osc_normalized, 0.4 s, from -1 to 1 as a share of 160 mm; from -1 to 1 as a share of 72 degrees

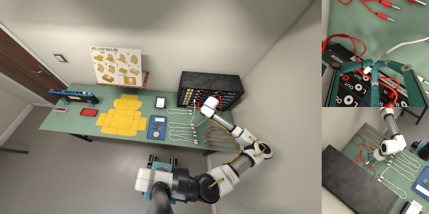R 610 -365 953, 27 -29 -92, 7 96 -28, 1, tips 0 -13 199, 3 1 200, -4 2 201. Base. Camera 76 1 1861, 50 8 -86, 16 -99 -1

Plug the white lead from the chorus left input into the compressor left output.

[0.049, -0.008, -0.010, -0.028, 0.016, 0.077, 0.94, 0.000, -0.037, 0.018, 0.037, 0.023, 0.024, -0.048, 0.020, 0.031, 0.000, 0.000, 0.000]
